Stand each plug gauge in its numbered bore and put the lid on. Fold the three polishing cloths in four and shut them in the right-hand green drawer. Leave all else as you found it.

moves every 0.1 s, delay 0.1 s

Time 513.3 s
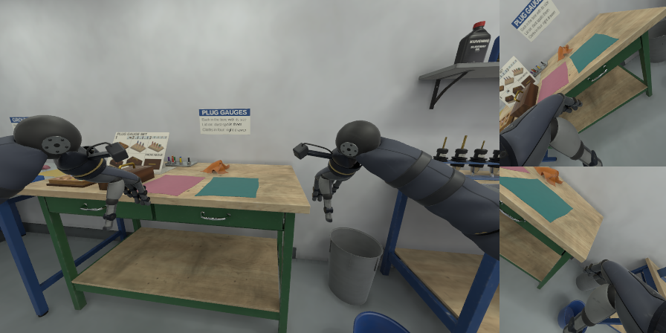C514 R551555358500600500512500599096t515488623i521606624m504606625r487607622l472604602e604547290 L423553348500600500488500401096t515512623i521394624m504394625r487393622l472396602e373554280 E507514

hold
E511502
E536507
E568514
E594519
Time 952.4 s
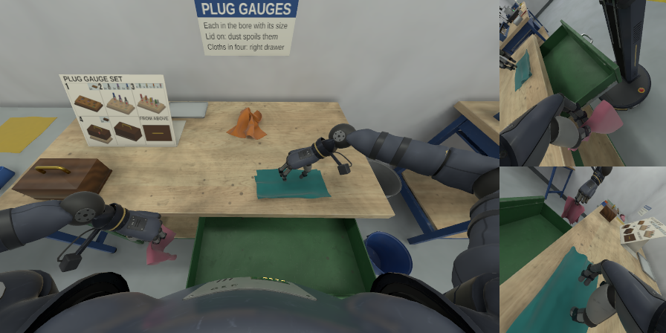C554 R542635336499600500400499496049t515515625i524579626m507579626r490540566l479539560e620567286 L422641281476597501403476503000t517458623i523443625m508445624r490457556l478458551e361550237 E500554

L509501500500499502500
L516502500500500503500
L521502500500500503500
L524503500500500504500
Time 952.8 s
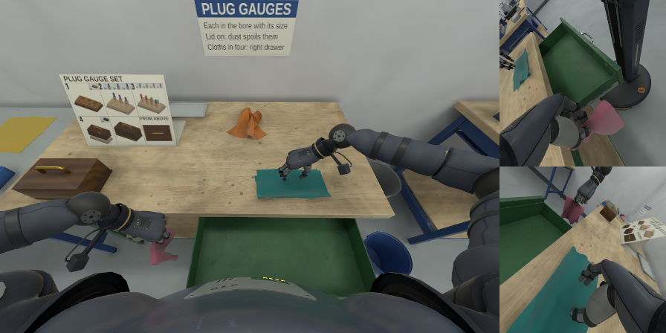C554 R542635336499600500400499496049t515515625i524579626m507579626r490540566l479539560e620567286 L425642281473596500404473502000t517458623i523443625m508445624r490457556l478458551e361552240 E500554

L525503500500500504500
L526503500500500504500e506519531
L525503500500500504500
L525503500501500505500
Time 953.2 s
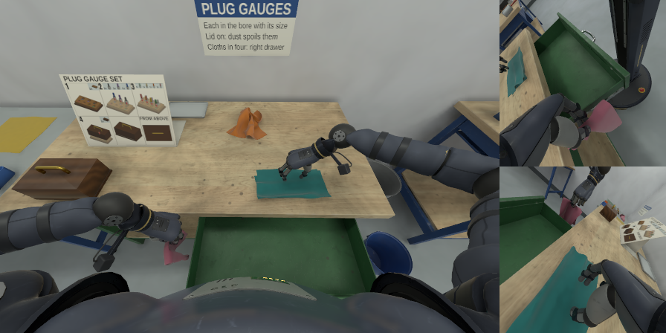C554 R542635336499600500400499496049t515515625i524579626m507579626r490540566l479539560e620567286 L435643281468595500405468502000t517458623i523443625m508445624r490457556l478458551e363560252 E500554

L526504499500500504500
L525505500500500504500
L524506500500500504500
L522507500500500505500
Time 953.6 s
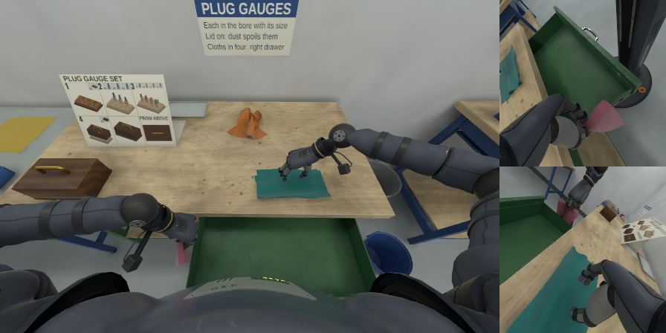C554 R542635336499600500400499496049t515515625i524579626m507579626r490540566l479539560e620567286 L446645281461592501408461502000t517459623i523443625m508445624r490457556l478458551e368570266 E500554

L520509500500500505500
L518510500501500505500
L517511499501501504500
L517512499500501504500
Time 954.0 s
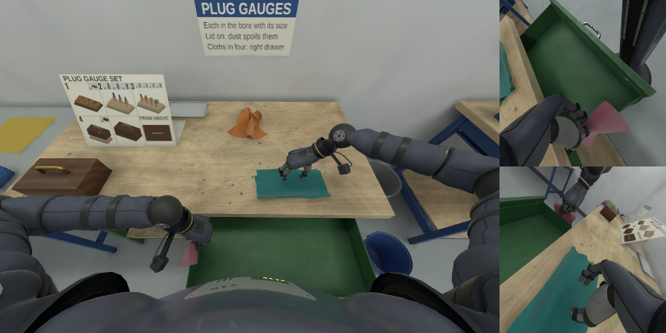C554 R542635336499600500400499496049t515515625i524579626m507579626r490540566l479539560e620567286 L454648281455589501411455502000t517459623i523443625m508445624r490457556l478458551e377579277 E500554

L517513500500500505500
L517513500500500505500
L516514499500500504500
L515514500500500504500
